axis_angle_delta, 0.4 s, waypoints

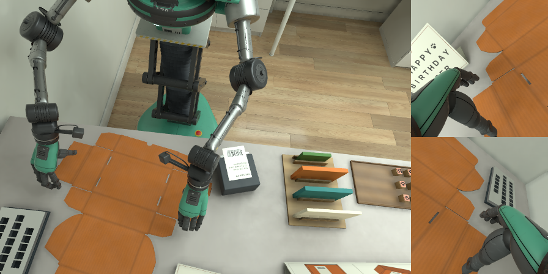R 624 -221 900, -9 2 -100, 99 -11 -10, 96, tips 15 -12 123, 21 106 124, 4 106 125, -13 107 122, -28 104 102. L 669 196 905, -11 2 -99, -99 10 11, 96, tips 15 12 123, 21 -106 124, 4 -106 125, -13 -107 122, -28 -104 102. Base. Camera 820 230 1689, -45 -3 -89, -17 98 6

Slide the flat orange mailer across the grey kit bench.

right position: -0.3 0.2 -3.1; thumb: 0.0 0.0 0.0
left position: 0.0 -0.5 -3.3
base: 0.0 0.0 0.0
